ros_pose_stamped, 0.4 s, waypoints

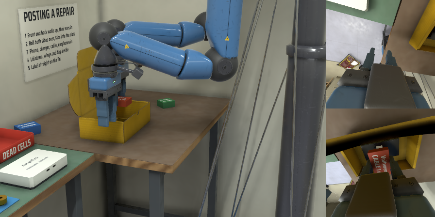R 448 164 105, 0 0 -100, 14 -99 0, 49. L 333 395 122, 0 0 -100, 13 -99 0, 35. Base. Camera -300 1314 492, 43 -85 -29, -89 -45 0
right_pose: {position: {x: 0.4481, y: 0.1644, z: 0.1048}, orientation: {x: 0.998, y: 0.069, z: -0.001, w: 0.001}}
right_gripper: {position: 0.0489}
left_pose: {position: {x: 0.3329, y: 0.3948, z: 0.1220}, orientation: {x: -0.998, y: -0.068, z: 0.000, w: 0.001}}
left_gripper: {position: 0.0349}
base: {forward: 0.0000, left: 0.0000, turn_left: 0.000}

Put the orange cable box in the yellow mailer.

right_pose: {position: {x: 0.4485, y: 0.1653, z: 0.0534}, orientation: {x: 0.998, y: 0.070, z: -0.001, w: 0.001}}
right_gripper: {position: 0.0456}
left_pose: {position: {x: 0.3330, y: 0.3954, z: 0.1217}, orientation: {x: -0.998, y: -0.068, z: 0.000, w: 0.001}}
base: {forward: 0.0001, left: 0.0001, turn_left: 0.000}
